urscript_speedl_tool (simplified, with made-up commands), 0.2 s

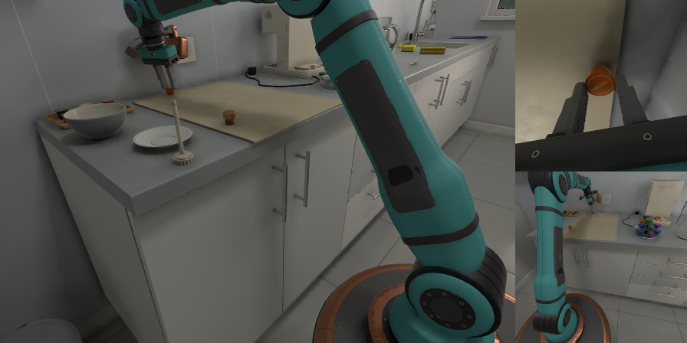R -297 195 983, 10 98 19, -89 0 46, 33. Camera 1085, -1 47 88, 100 3 0

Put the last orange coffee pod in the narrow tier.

speedl(in_tool([-0.086, -0.089, -0.060, 0.00, 0.00, 0.00]), a=5)
rq_move(182)
